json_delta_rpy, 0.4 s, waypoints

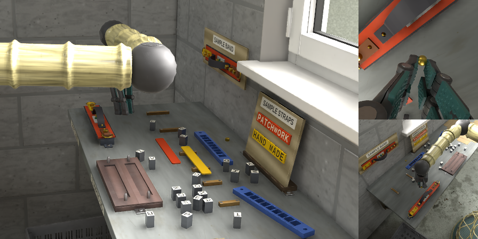R 654 46 74, 9 -16 -98, 87 48 0, 13. Camera 88 -1552 612, 41 86 -32, 91 -42 4

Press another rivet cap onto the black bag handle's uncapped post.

{"arm": {"position": {"x": -60.3, "y": -30.9, "z": -3.4}, "rotation": {"roll": -0.3, "pitch": 0.4, "yaw": -13.5}, "grip": 0.00}}
